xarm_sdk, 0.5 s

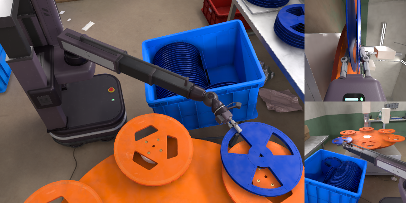R 738 -740 774, 34 -93 -12, 4 -11 99, 19. Camera 242 -1259 1809, 12 59 -80, 98 -21 -1
arm.set_servo_cartesian([737.9, -739.8, 774.0, 96.8, 0.0, 20.0])
arm.set_gripper_position(229)

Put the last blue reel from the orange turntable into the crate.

arm.set_servo_cartesian([737.9, -739.8, 787.6, 97.2, 0.0, 20.0])
arm.set_gripper_position(1)
